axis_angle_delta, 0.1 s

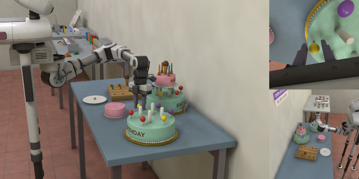R 632 -255 113, -4 -4 -100, 56 -83 2, 36. Base. Camera 147 -1759 709, 28 91 -30, 96 -29 0

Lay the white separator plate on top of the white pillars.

position: 0.0 0.0 1.0
base: 0.0 0.0 0.0
